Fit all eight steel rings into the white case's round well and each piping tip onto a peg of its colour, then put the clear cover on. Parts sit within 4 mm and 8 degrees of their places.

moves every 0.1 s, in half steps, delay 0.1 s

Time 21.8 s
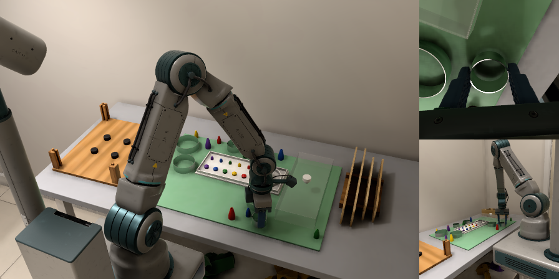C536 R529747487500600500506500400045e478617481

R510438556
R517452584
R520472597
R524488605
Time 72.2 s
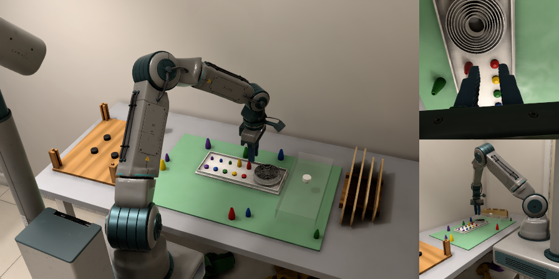C536 R529729537500600500458500409023e462626499

R562500405500508500500
R562500405500508500500
R560500406500508500500
R560500406500510500500
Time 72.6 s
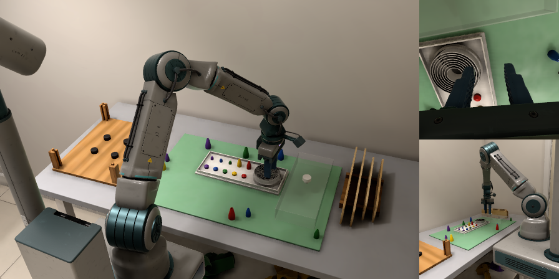C536 R540729520500600501453501412037e470624494

R560500406499510498500
R562500405499508498500
R560500406500508500500
R562502405500508500500
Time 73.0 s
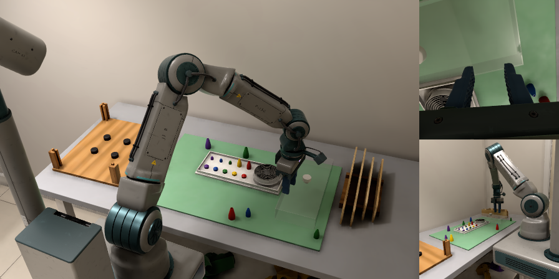C536 R553729498500600500447501415037e479623489

R562506405500508500500e554516481
R557518412500508500500
R549532424498508501500
R535542448
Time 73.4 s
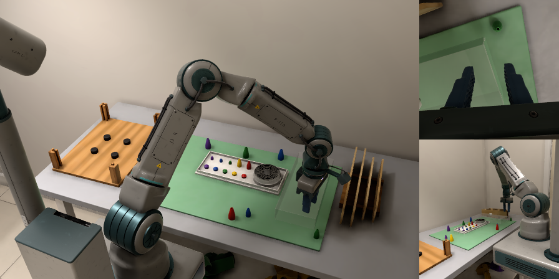C536 R564730482500600501443501418037e490626484

R517542473499502498500
R503532495
hold
hold
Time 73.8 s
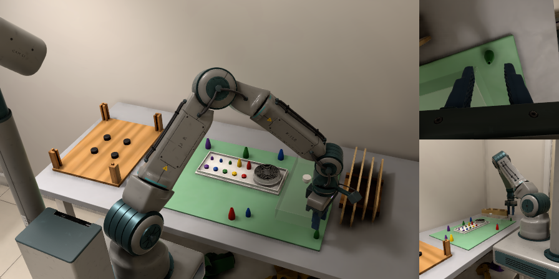C536 R570738472500600500440500420037e498630484

hold
R500500500
R500504500
R502518499
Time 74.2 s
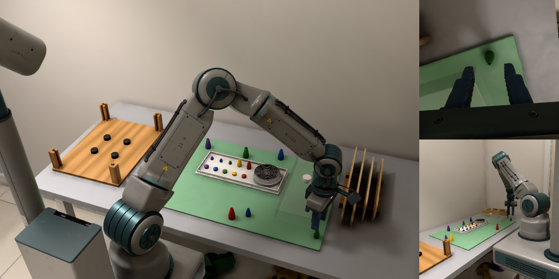C536 R570739473500600500440500420037e498630484

R499534498
R499550498
R498554501
R500546500
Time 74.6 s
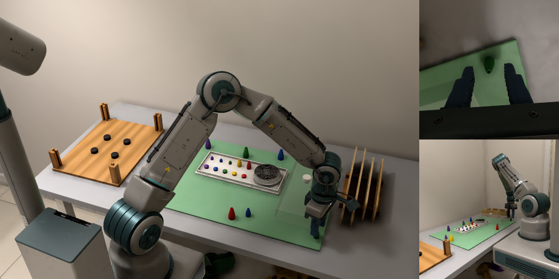C536 R570746472500600500440500420037e500633484

R500532500
hold
hold
R500500500
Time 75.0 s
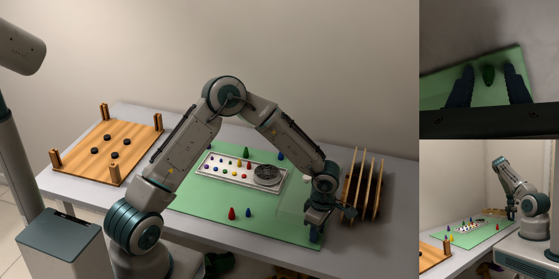C536 R570752472500600500440500420037e503636485

R500500500500500500463
hold
hold
hold
R500488500
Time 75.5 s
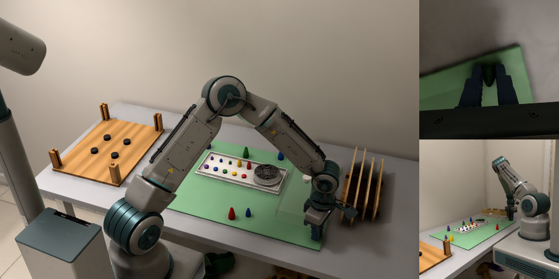C536 R570752472500600500440500420016e503636485

R500464500
R500434500
R500408500
R495396507
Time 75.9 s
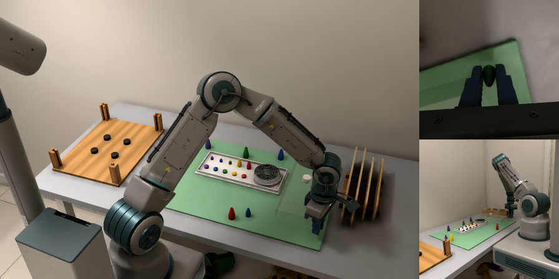C536 R570743472501600500440500420016e500633484

R485396520
R469418541500496500500e442462501
R451448566498494501500
R439474586498492501500
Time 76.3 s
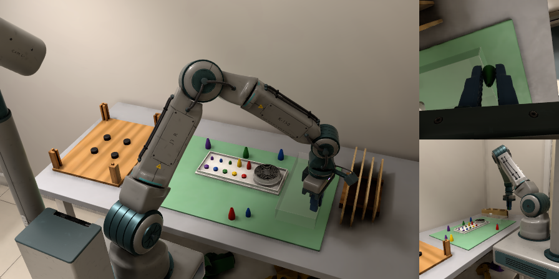C536 R567725476501600500441501419016e490624482

R434488593500492500500
R434496593501492502500
R434498593501492502500
R434500593500492500500
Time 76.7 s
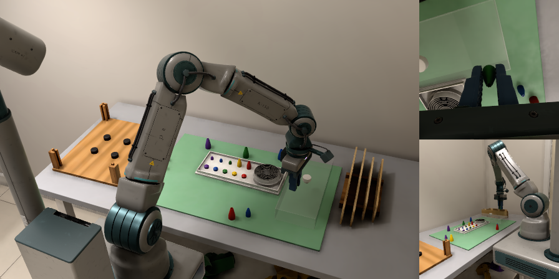C536 R553722496500600500446500416016e478620486

R433500592500492500500
R433500592500492500500
R434500593501492502500e454506525
R434500593501490502500
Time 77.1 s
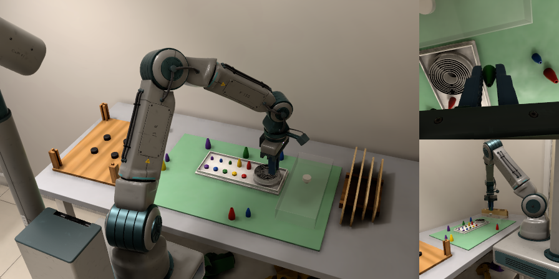C536 R541722513500600500450500413016e468619490

R434500593500490500500
R436500592500492500500
R434502593500492500500
R434504593500492500500
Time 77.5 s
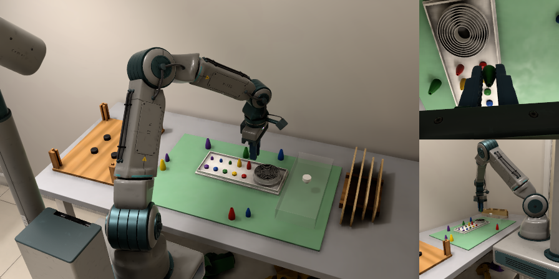C536 R526722534500600500456500410016e459621495

R434510593500492500500
R438524588501492502500
R442544581501492502500
R457566561
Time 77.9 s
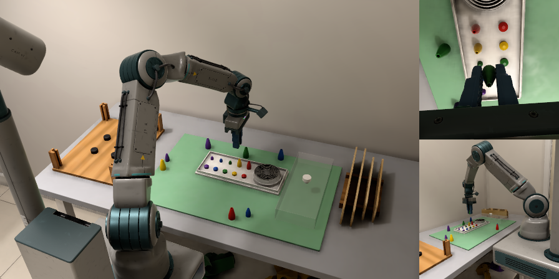C536 R514725552500600500461500408016e453626501

R477586535502498499500
R492586512e501542536
R500568500
R500538500
